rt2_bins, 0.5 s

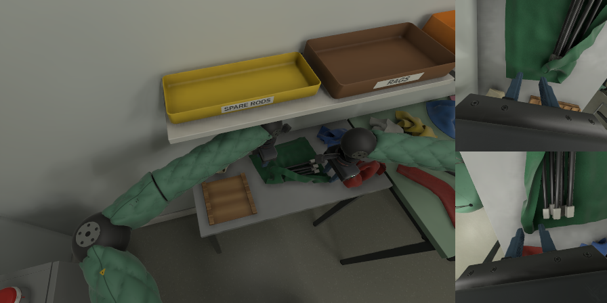R 670 -205 31, 0 0 -100, 99 10 0, 30. L 777 20 54, 0 -5 -100, -100 -7 0, 34. Base. Camera 417 211 748, 52 -9 -85, -21 -98 -3

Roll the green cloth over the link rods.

0 129 128 117 127 128 128 199 128 128 128 128 128 128 175 128 128 128
